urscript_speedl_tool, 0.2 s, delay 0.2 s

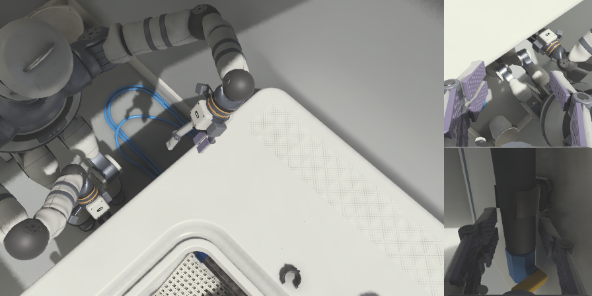R -263 1352 356, 37 83 -40, 58 -55 -60, 49. L -42 1011 483, -50 84 -21, -79 -54 -29, 75. Camera 1960, 4 90 42, 100 -5 0

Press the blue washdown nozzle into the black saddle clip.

speedl(in_tool([-0.005, 0.001, -0.047, 0.00, 0.00, 0.00]), a=5) # right
rq_move(145) # right
speedl(in_tool([0.000, 0.000, 0.000, 0.00, 0.00, 0.00]), a=5) # left
rq_move(95) # left
